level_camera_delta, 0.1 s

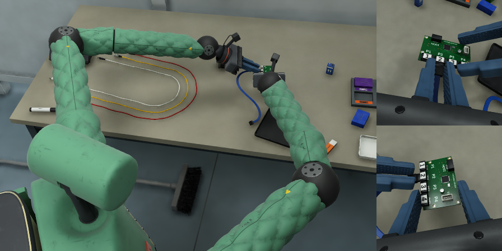R 185 1274 1315, 6 59 81, 100 0 -7, 50. L 145 1269 1357, 86 50 -7, -8 0 -100, 13. Camera 1378, -7 76 65, 100 9 0

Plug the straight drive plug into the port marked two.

R498499500500499500490 L506500499501501500487
